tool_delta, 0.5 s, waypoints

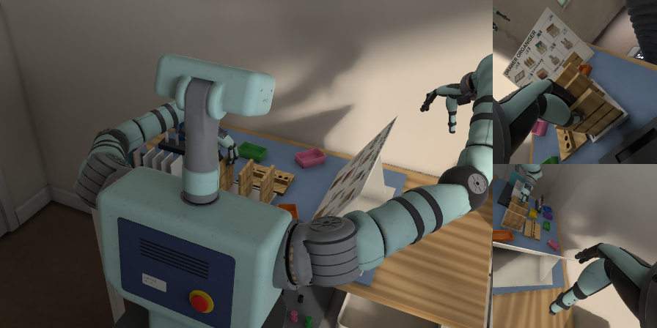R 481 618 1083, -4 100 8, -43 -9 90, 81, tips 13 -10 103, 18 89 104, 3 90 105. L -48 884 1260, 4 100 0, -92 3 40, 5, tips 12 -32 105, 17 -49 105, 3 -50 105. Base. Camera 1799, 1 58 82, 100 -2 0

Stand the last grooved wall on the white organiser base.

R500500500t500500500i500500500m500500500 L500501507500500500495t503486495i500509496m500505498 B500500500
